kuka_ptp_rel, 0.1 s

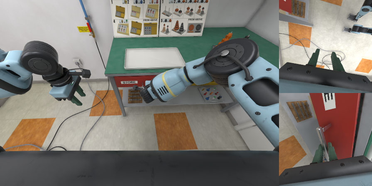R joints 125 1 -140 87 39 -64 33, 631 -80 722, 76 -18 -63, 64 3 77, 17. L joints 112 60 -78 123 89 -96 -26, 433 270 877, -1 0 -100, -100 -3 1, 39. Torso joints 348. Base. Head 0 54. Camera 206 0 1239, 58 0 -81, 0 -100 0

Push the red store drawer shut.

R: PTP_REL {A1 -0.88, A2 0.82, A3 1.35, A4 -0.29, A5 -0.72, A6 -0.64, A7 -1.22}
R: GRIP(11.7)
